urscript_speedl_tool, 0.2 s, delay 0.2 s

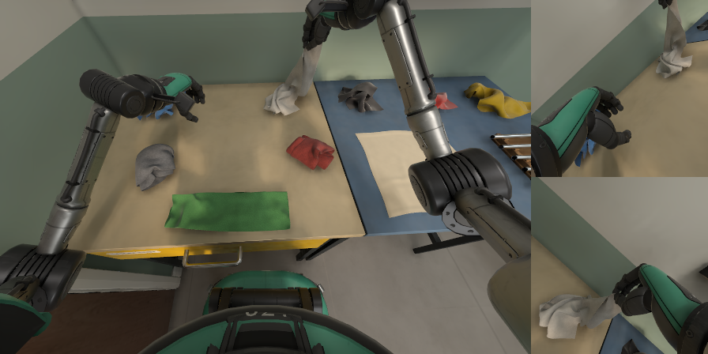R 121 226 560, -12 92 37, -27 -39 88, 0, tips 16 48 120, 22 56 125, 4 55 124, -13 51 122, -27 53 109. L -189 318 417, 8 94 33, -19 34 -92, 41, tips 15 -19 124, 21 -75 125, 4 -75 125, -13 -76 122, -28 -78 109. Base. Head 0 46. Camera 1201, 0 85 52, 100 0 0

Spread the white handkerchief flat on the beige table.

speedl(in_tool([0.063, 0.047, -0.090, -0.15, 0.04, -0.06]), a=5) # right
rq_move(255) # right
set_thumb([0.000, 0.000, 0.000]) # right
set_index([0.000, 0.000, 0.000]) # right
set_middle([0.000, 0.000, 0.000]) # right
set_ring([0.000, 0.000, 0.000]) # right
set_little([0.000, 0.000, 0.000]) # right
speedl(in_tool([0.000, 0.000, 0.000, 0.00, 0.00, 0.00]), a=5) # left
rq_move(144) # left
set_thumb([0.000, 0.000, 0.000]) # left
set_index([0.000, 0.000, 0.000]) # left
set_middle([0.000, 0.000, 0.000]) # left
set_ring([0.000, 0.000, 0.000]) # left
set_little([0.000, 0.000, 0.000]) # left
set_base([0.000, 0.000, 0.00])
set_head([0.00, 0.00])
